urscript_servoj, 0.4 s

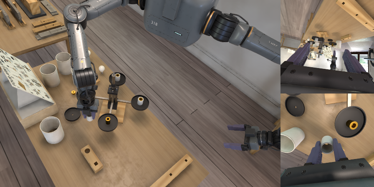R joints 84 20 -109 73 -68 0 116, 546 -143 244, 0 0 -100, -47 88 0, 33. L joints 106 93 -129 83 -72 53 -6, 313 499 349, 7 -78 -62, 100 9 0, 94. Torso joints 560. Base. Camera 947 273 1145, -59 -24 -77, -51 85 12
servoj([1.4595, 0.3534, -1.9011, 1.2754, -1.1910, 0.0056, 2.0250]) # right
rq_move(165) # right
servoj([1.8488, 1.6205, -2.2503, 1.4564, -1.2554, 0.9295, -0.1090]) # left
rq_move(1) # left
set_torso([0.560])
set_base([0.000, 0.000, 0.0000])

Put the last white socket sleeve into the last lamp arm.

servoj([1.4627, 0.2972, -1.8980, 1.4706, -1.2069, -0.0702, 2.0577]) # right
rq_move(254) # right
servoj([1.8480, 1.6196, -2.2521, 1.4563, -1.2507, 0.9305, -0.1073]) # left
rq_move(0) # left
set_torso([0.561])
